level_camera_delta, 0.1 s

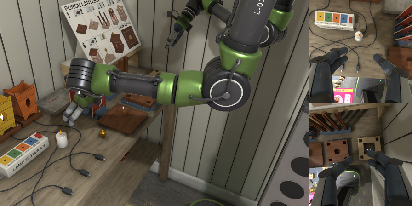R 97 434 1172, -39 90 18, 44 1 90, 32, tips 0 -25 145, 12 24 147, -12 24 147. L -215 515 687, -39 90 18, 44 1 90, 60, tips 0 39 146, 12 -38 146, -12 -38 146. Base. Camera 668, 3 55 84, 100 -6 0

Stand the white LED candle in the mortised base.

R493503502500500499501t500500500i500500500m500500500 L493505502500500499501t500500499i500499500m500499500 B539511499
